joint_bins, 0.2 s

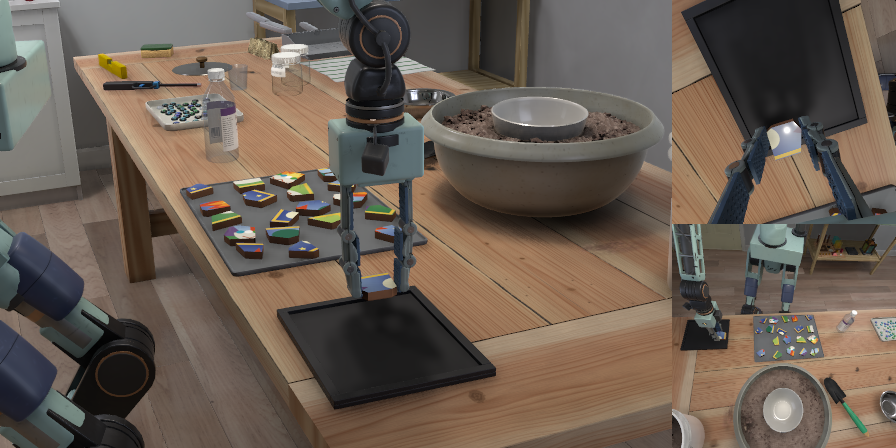R joints 39 55 23 97 -34 34 -92, 506 -188 54, 0 1 -100, -99 -11 0, 42. Torso joints 270. Base. Camera 359 -1178 510, 9 93 -37, 99 -11 -3

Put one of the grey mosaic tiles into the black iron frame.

129 129 128 127 127 128 126 70 128 128 128 128
